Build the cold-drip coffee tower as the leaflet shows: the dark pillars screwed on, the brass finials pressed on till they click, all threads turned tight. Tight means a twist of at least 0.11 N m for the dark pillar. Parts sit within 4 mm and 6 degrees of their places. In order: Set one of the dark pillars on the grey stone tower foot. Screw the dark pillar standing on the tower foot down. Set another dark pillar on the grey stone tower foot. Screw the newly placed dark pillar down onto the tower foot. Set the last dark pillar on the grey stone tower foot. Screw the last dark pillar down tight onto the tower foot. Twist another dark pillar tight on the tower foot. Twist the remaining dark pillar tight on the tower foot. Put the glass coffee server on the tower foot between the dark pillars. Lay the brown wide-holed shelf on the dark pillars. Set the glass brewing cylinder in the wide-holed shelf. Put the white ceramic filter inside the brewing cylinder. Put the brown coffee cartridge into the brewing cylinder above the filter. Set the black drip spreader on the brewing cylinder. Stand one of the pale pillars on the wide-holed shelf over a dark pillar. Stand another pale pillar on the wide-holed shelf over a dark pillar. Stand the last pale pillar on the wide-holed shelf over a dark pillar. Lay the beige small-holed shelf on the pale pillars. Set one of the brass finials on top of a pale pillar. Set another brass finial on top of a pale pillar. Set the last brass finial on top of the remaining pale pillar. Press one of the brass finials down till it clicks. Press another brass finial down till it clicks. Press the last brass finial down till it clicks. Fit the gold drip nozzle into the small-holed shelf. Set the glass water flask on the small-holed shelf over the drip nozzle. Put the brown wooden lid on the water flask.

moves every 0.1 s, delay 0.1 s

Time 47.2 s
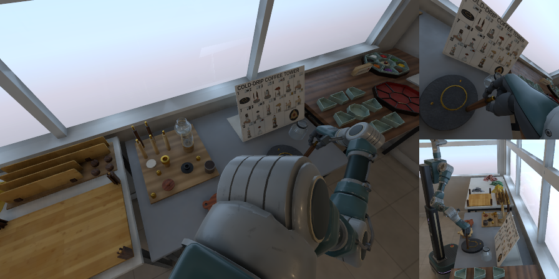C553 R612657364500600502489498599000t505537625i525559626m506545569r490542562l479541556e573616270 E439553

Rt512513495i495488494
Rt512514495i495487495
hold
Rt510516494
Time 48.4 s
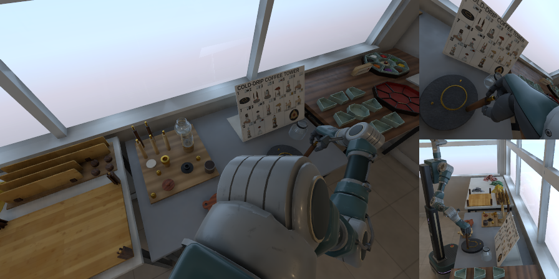C553 R612657364500600502489498599010t508530625i522566626m506545569r490542562l479541556e573616270 E439553

Rt498509499i503491499
Rt507512498i496488497
Rt511515498i493485496
Rt512509499i494489496
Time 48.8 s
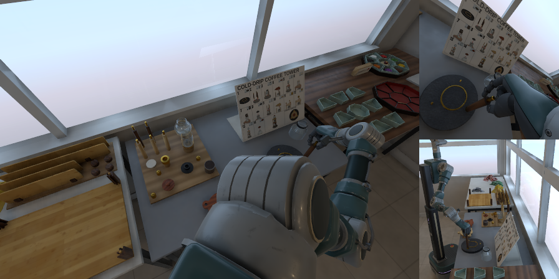C553 R612657364500600502489498599000t503538624i528558625m506545569r490542562l479541556e573616270 E439553

Rt512509499i495490496
Rt513509498
Rt512511496i495489495
Rt512512495
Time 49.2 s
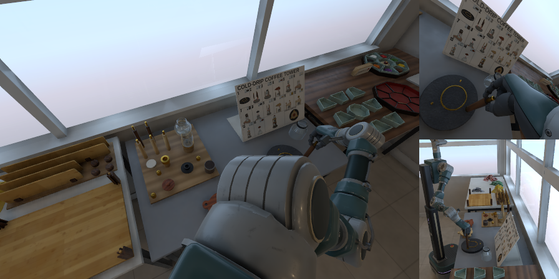C553 R612657364500600502489498599001t506536625i524559626m506545569r490542562l479541556e573616270 E439553

Rt512513495i495487495
Rt511515495
Rt510516494
Ri499485495
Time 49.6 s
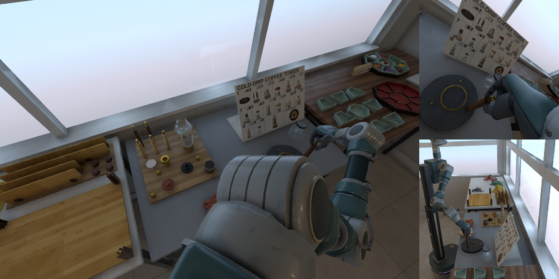C553 R612657364500600502489498599005t512533625i519562626m506545569r490542562l479541556e573616270 E439553

Rt503499499i497501499
Rt503496500i498504500
Rt501496500i499505500
Rt497497500i502503500
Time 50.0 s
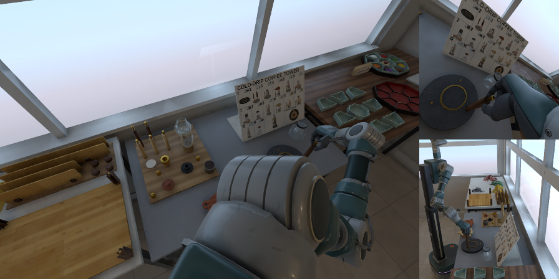C553 R612657364500600502489498599008t516531624i515564625m506545569r490542562l479541556e573616270 E439553

Rt491500500i508500500
Rt486504500i512496500
Rt487507500i512494500
Rt494508499i506493499
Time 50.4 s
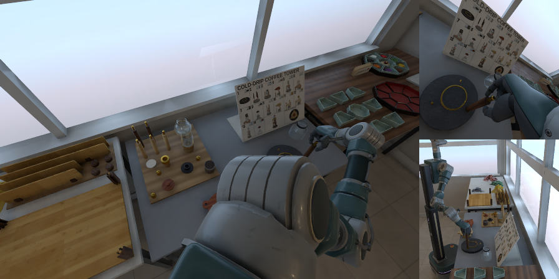C553 R612657364500600502489498599010t508530625i522565626m506545569r490542562l479541556e573616270 E439553

Rt504512499i499489498
Rt511514498i494486496
Rt513510499i494489496
hold
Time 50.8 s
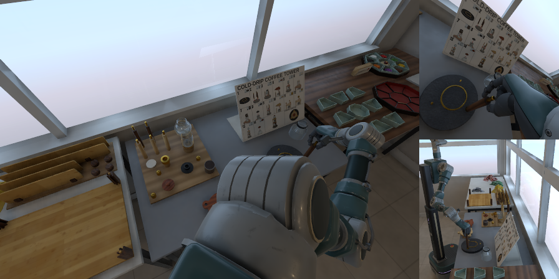C553 R612657364500600502489498599000t504539624i527557625m506545569r490542562l479541556e573616270 E439553

Rt513509498i495490496
Rt512510497i495489496
Rt512511496i495488495
Rt512513495i495487495
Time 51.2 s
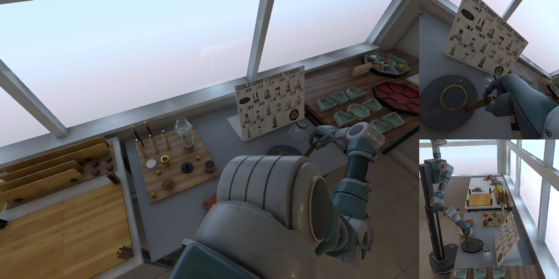C553 R612657364500600502489498599001t507536625i524560626m506545569r490542562l479541556e573616270 E439553

Ri495487494
Rt511515494i496486494
hold
Rt503500499i498501500
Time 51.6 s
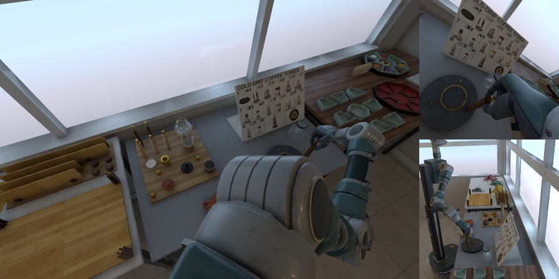C553 R612657364500600502489498599005t513533625i517562625m506545569r490542562l479541556e573616270 E439553

Rt502498500i499503500
Rt501496500i499505500
Rt499497500i500503500
Rt493498500i505501500
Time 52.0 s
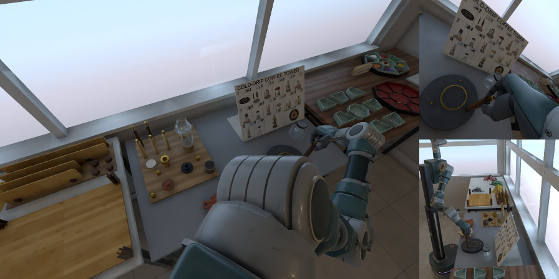C553 R611657364500600502489498599009t516531625i515565625m506545569r490542562l479541556e573616270 E439553

R499500500t488502500i511498500
Rt486506500i513495500
Rt491508500i509493500
Rt500510499i501491498
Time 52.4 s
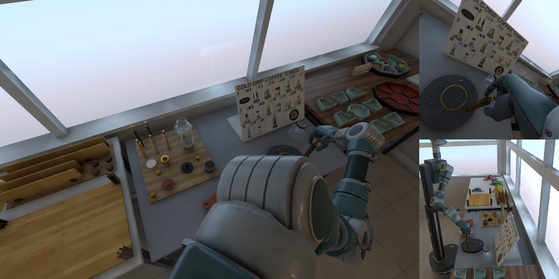C553 R612657364500600502489498599009t505531625i525565625m506545569r490542562l479541556e573616270 E439553

Rt509514498i495487496
Rt512515497i493485495
Rt513509499i495489497
Rt512508498
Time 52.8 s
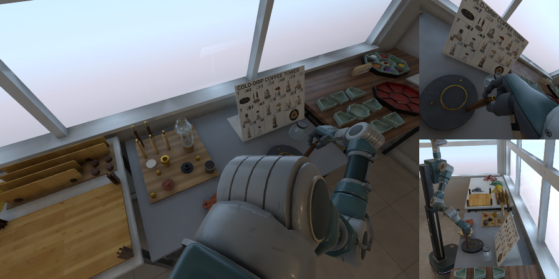C553 R612657364500600502489498599000t504539624i526558625m506545569r490542562l479541556e573616270 E439553

Rt513509498i496489496
Rt513511496i495488495
Ri494488494
Rt512513495
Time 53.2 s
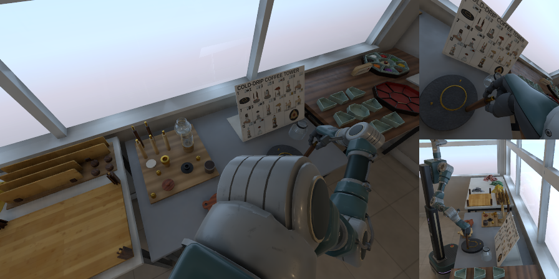C553 R612657364500600502489498599001t507536625i524559626m506545569r490542562l479541556e573616270 E439553

Rt512515494i496486494
Ri498486495
Ri499485495
Rt503499499i498502500
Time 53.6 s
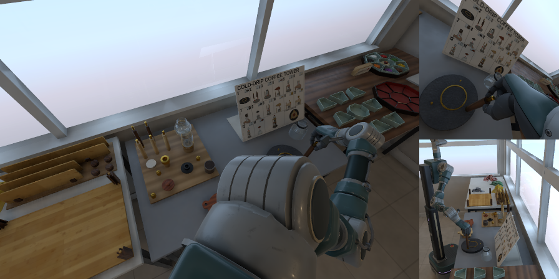C553 R612658364500600502489498599005t514533625i517562625m506545569r490542562l479541556e573616270 E439553

Rt502496500i499505500
Rt500496500
Rt496497500i503503500
Rt490501500i509500500
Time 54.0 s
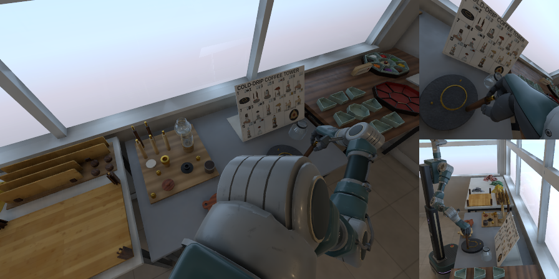C553 R611657364500600502489498599010t516530624i515566625m506545569r490542562l479541556e573616270 E439553

Rt486505500i513496500
Rt488507500i512494500
Rt496509499i504492499
Rt506512499i497488498
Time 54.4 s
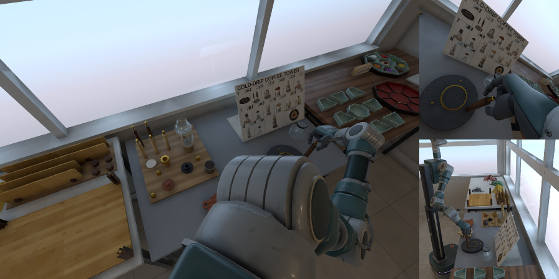C553 R612657364500600502489498599006t503533625i528563625m506545569r490542562l479541556e573616270 E439553

Rt511515498i493485496
Rt513509499i494489497
hold
Rt512509498i495489496
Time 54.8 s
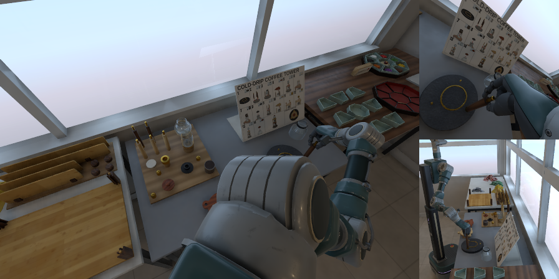C553 R612657364500600502489498599000t504538625i526558626m506545569r490542562l479541556e573616270 E439553

Rt512511497i495489495
Rt512512496
Rt513513495i496487494
Rt512514494i496486494
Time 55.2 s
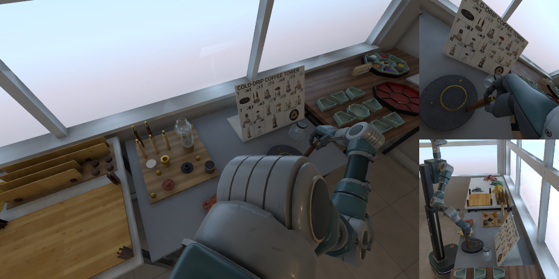C553 R612657364500600502489498599002t507535625i522560626m506545569r490542562l479541556e573616270 E439553

Rt511515494
hold
Rt503500500i498501500
Rt502497500i499504500
